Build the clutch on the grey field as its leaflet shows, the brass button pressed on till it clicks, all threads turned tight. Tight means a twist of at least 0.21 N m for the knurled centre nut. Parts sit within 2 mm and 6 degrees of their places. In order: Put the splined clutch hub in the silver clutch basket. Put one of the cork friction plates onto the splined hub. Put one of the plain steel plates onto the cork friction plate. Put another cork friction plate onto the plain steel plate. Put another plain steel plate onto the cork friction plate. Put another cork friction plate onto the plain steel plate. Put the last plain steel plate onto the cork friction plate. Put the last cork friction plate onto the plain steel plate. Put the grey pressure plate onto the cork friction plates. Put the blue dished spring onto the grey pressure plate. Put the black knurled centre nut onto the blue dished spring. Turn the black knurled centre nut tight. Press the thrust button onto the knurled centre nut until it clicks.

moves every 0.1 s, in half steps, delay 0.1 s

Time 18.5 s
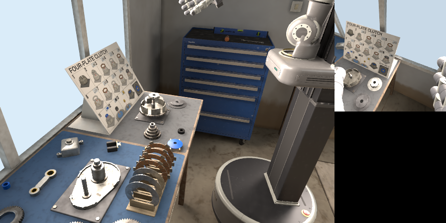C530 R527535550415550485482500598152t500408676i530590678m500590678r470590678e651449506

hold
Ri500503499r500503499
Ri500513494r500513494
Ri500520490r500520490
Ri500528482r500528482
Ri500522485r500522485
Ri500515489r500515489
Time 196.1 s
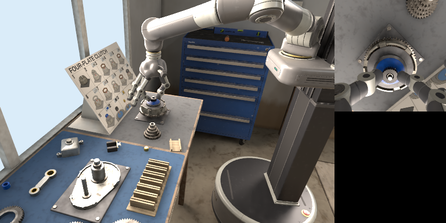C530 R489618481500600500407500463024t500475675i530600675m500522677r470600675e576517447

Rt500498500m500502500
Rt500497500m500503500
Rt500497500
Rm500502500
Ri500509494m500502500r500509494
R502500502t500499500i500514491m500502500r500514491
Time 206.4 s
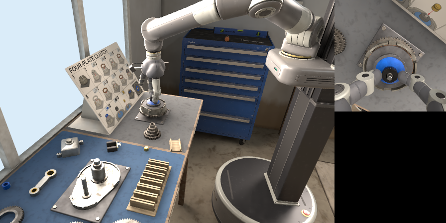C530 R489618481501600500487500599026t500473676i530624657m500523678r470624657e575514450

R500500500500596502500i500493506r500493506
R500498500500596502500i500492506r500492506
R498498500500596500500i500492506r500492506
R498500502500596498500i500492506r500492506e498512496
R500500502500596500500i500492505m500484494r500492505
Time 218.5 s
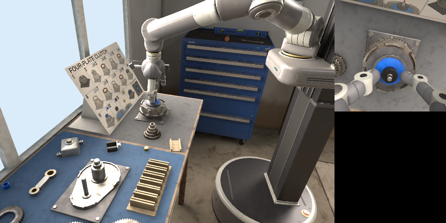C530 R489618481500600500501500600035t500470676i530625657m500528678r470623659e576514449

R500500500500414500500t500512496i500496504m500482494r500499500
R500500500500452500500t500499500i500501500m500495500r500502498
Rt500503499i500499500m500495499
Rt500516495i500498502m500477491r500502498
Rt500529488i500494505m500461479r500497502
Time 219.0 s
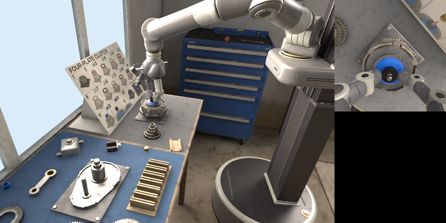C530 R489618481500600500453500588026t500473675i530622659m500522678r470621661e575514450

Rt500532485i500493506m500456474r500494505
Rt500532485i500492506m500455474r500494505
R500500500500504500500i500493505r500496503
R500502502500516500500r500496503
R500504502500532500500i500494504
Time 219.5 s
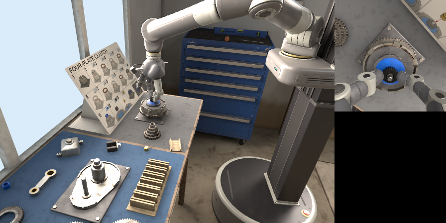C530 R489619481500600500458500591022t500476675i530611668m500521677r470611668e575514450

R500504502500560500500
R500504502500586500500
R500504500502596500500i500497502r500498501
R500504502502596498500
R500504502500596500500e498510496
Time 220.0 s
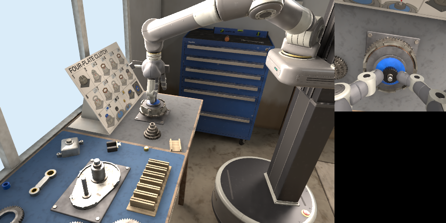C530 R489619481500600500533500594022t500476674i530605672m500521677r470607671e575515449

R500504502500596500500m500454474r500497501
R500504502500596500500r500496502
R500504502500596500500i500501499r500495503
R500504502500598500500r500494503
R500504502500598500500i500500499
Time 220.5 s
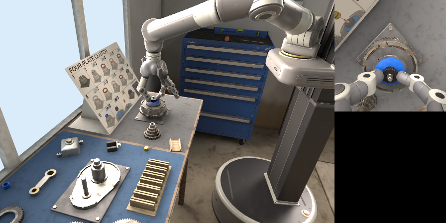C530 R489619481500600500595500531022t500476674i530605672m500521677r470602673e576515449

R500504502500596500500i500497501e498510496
R500504502500596498500i500495502r500497501
R500504502500588498500t500530486i500493503r500497501
R500504502500574500500i500493503r500496501
R500504502500564500500
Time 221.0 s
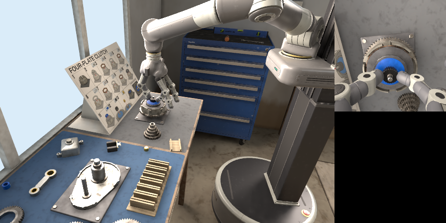C530 R489619481500600500587500450022t500476674i530598675m500521677r470595676e576516448

R500504502500560500500
R500504502500552500500
R500504502500536500500
R500504502500524498500
R500504502500522498500
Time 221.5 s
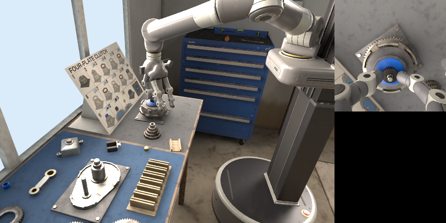C530 R489619481500600500561500421022t500476674i530596676m500521677r470594676e576516448

R500504502500522500500
R502502502500520500500
R500504502500520500500
R500504502500522500500
R502502502500522500500e500510494
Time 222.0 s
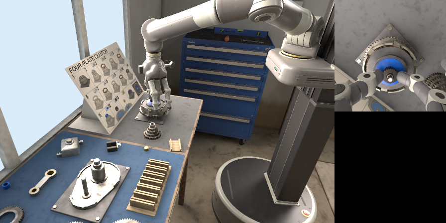C530 R489619481500600500543500410022t500476674i530596676m500521677r470594676e576516448

R500504502500522500500
R500504502500522500500
R500502502500520500500
R500502502500530500500
R500504502500548500500
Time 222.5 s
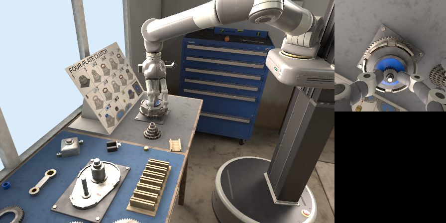C530 R489619481500600500526500403022t500476674i530596676m500521677r470594676e576517447

R500504502500544500500
R500502502500522498500
hold
R500500500500500500500
hold
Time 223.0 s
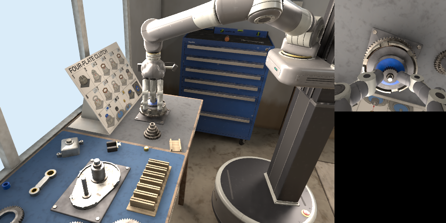C530 R489619481500600500504500400022t500476674i530596676m500521677r470594676e576517448

hold
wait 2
R500500502500504500500
R500502502500514500500
R500502500500524500500
R500502500500528500500
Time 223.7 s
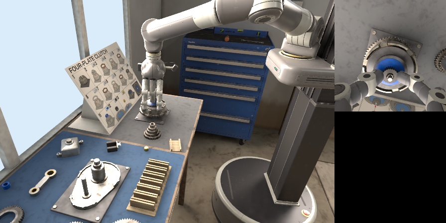C530 R489619481500600500495500400022t500476674i530596676m500521677r470594676e576517448

R500502500500528500500
R500502500500528500500
R500502500500528500500
R500502500500528500500
R500502500500530500500
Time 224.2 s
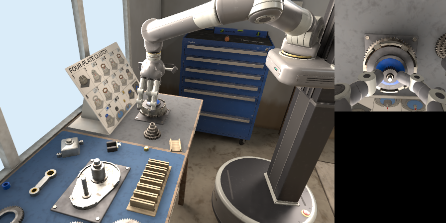C530 R489619481500600500470500405022t500476674i530596676m500521677r470594676e576517448

R500502500500530500500
R500502500498528500500
R500502500498528500500
R500502500500528500500
R500502500500518500500
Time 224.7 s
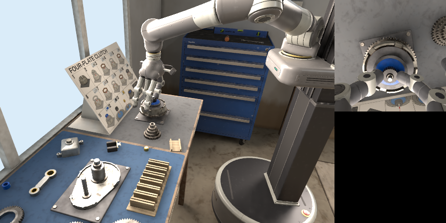C530 R489619481500600500449500414022t500476674i530596676m500521677r470594676e576517448

hold
hold
Rt500525490i500499501m500461480r500501500
Rt500512497i500504498m500473489r500505498
Rt500489508i500513493m500501504r500513494
Rt500454508i500520488m500540508r500522487
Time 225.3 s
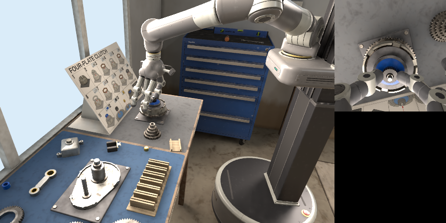C530 R489619480500600500445500417024t500474676i530599674m500521678r470599674e576517448

Rt500442503i500521486m500564502r500521487
Rt500448497i500518487m500563499r500516489
Rt500466493m500538493r500511491
Rt500482494m500516495
Rt500489496
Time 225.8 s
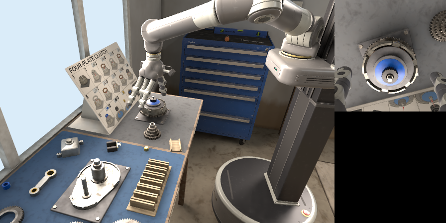C530 R489619481500600499444500417149t500415679i530623658m500587680r470623659e576517448

R500496500t500498498m500498499r500502498
R500476500500500502500t500509499m500489500
R500452500498502504500t500510499m500489500
R502444498493502510500t500510498m500490499
R502450496487504515500t500508499m500490499e526458494
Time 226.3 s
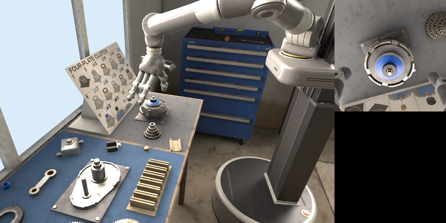C530 R489611480496600497444495418135t500420676i530624657m500578679r470622660e579511448

R503462490483506521500t500507499m500489499
R503470488480508525500t500506500m500488500
R503476486480510527500t500506500m500488500
R503478482480512527500t500507500m500487500
R503482478480514527500t500508500m500488500
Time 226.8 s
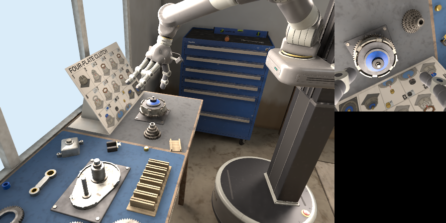C530 R489602476472594481441467426107t500429676i530624657m500560678r470622660e588499446

R504484476480516527500t500509500m500488500
R504488474480518525500t500509500m500488496
R502490470480520523500t500509500m500488491
R502492468482522523500t500509500m500487485e535488482
R502494464483524521500t500510500m500488486e538496477
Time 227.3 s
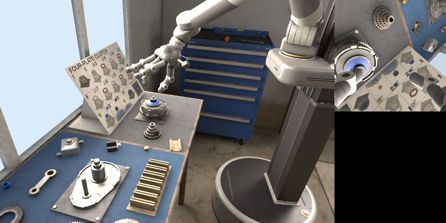C530 R489598468447580472440441446076t500441676i530624657m500540669r470622660e597492444

R503498462483526519500t500510500m500489491e536502474
R503500462485526517500t500510496m500490496e538506469
R503502462485528515500t500512490m500494499e540512465
R503504458485530513500t500512486m500495500e543520461
R501506456485532509500t500512485e545524459
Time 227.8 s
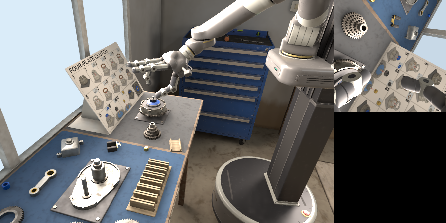C530 R489598458429566477439425472045t500458668i530624657m500526660r470622660e608494435

R499508454485532507500t500511490m500498500
R499510454488532505500t500508495
R499510454488534503500t500506499
R501514454488534499500t500505500
R499516456488532495500r500504496
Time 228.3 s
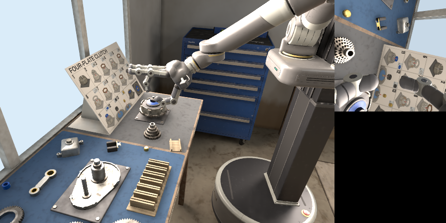C530 R489601447422562491438422500032t500470658i530624657m500525660r470622660e617498428

R497516458488532493500t500503500
R497518460489532491500
R499520460489532487500r500504496
R499520462489530483500
R496520464487528481500
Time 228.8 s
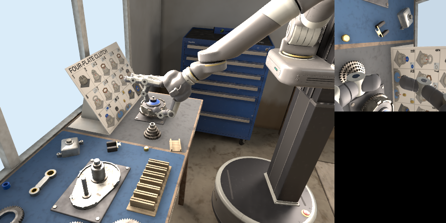C530 R488607434429570509435431531028t500473658i530624657m500525660r470622660e612494433

R496520466487528481500
R496522468487526479500
R496524470488524475500
R496526474486522473500
R498526476486520473500
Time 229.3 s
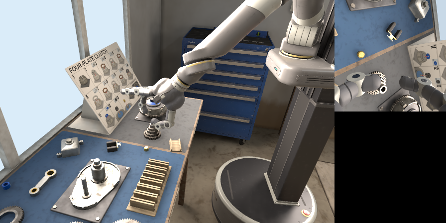C530 R488614425449585515433450555028t500473658i530624657m500525660r470622660e596494443

R498526478486518471500
R495528482486518471500
R495530486484516471500
R495532488484514471500
R495528490486512471500
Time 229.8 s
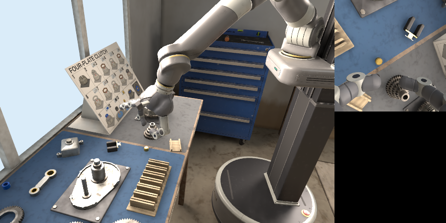C530 R487622420476597509434477571028t500473658i530624657m500525660r470622660e579504452

R497526492486510475500
R498520496489506483500
R500512500493504489500
R500504500496502494500
hold
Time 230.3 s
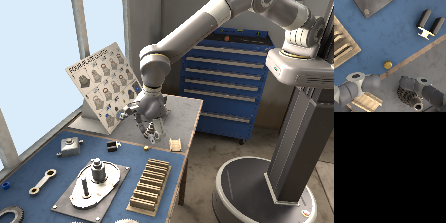C530 R487626418492600502436493577028t500473658i530624657m500525660r470622660e571512457

hold
hold
R496528500493500508500
R494554498489500513500
R496558500489500513500
R496550500491500509500
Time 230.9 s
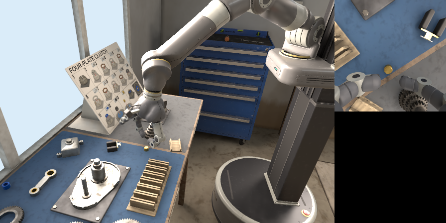C530 R486632418487599498436493577028t500473658i530624657m500525660r470622660e570512458

R500538500496500506500
R500528500
R500514500
R500506502
R500504502
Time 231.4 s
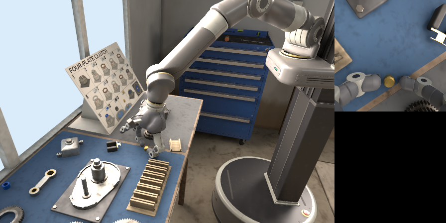C530 R486641418482598494437493577028t500473657i530624657m500525660r470622660e569515458

hold
hold
Rt500504501m500495500r500503497
hold
Rm500495500
Rt500503501m500495500
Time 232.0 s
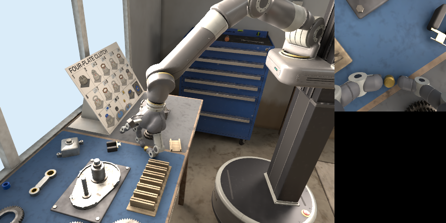C530 R486642417482598494437493577020t500477657i530624657m500520660r470621660e569515458

R500504502t500503500m500495500
Rt500503500m500495500
Rt500503500m500498500
Rt500499500i500499501m500498499r500503497
Rt500500499i500493506m500496497r500499500
Rr500497502
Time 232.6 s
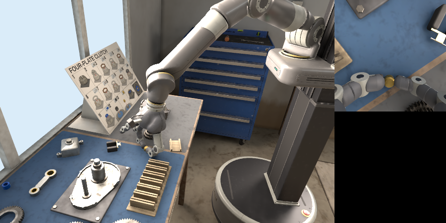C530 R486642418482598494437493577015t500479658i530624658m500516660r470621661e569515458

Rt500502499i500492506m500495498r500497503
Rt500502500i500492506m500496499r500499501
Ri500492506r500499501
Ri500492505
hold
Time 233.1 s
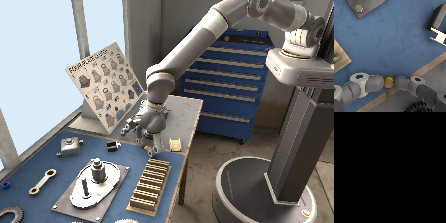C530 R486642418482598494437493577014t500478657i530612667m500515660r470616664e569515458

R502492502
R502472506500502500500i500498501r500498501
R501450516500508500500
R500432532500512500500
R503430550500516500500t500503499i500499501r500496502
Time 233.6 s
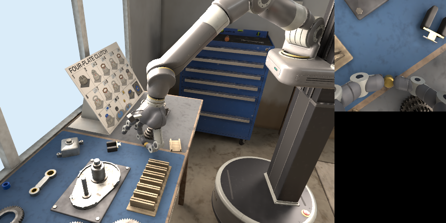C530 R486634420482598495440493579014t500478658i530606670m500515660r470613666e572507460

R503430570500520500500r500495504
R502436584500522498500r500494504e517438539
R502444590500522498500e513446543
R503452596502520498500r500501499e515450541
R503458598502520498500r500500499
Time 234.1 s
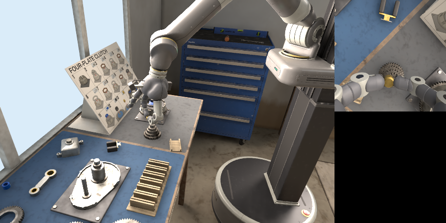C530 R486618439481598498454493589013t500479658i530606671m500515660r470607670e576493468

R503466600500520500500r500499500
R503474602500522500500
R503486600500522498500
R503502596502520498500
R503516580502518500500
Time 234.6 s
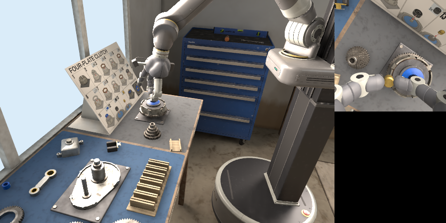C530 R488610470481598502475493597013t500479658i530606671m500515660r470607670e579482480

R500526558500512500500
R502528536500506500500
R501522516
R500512504502502500500
hold
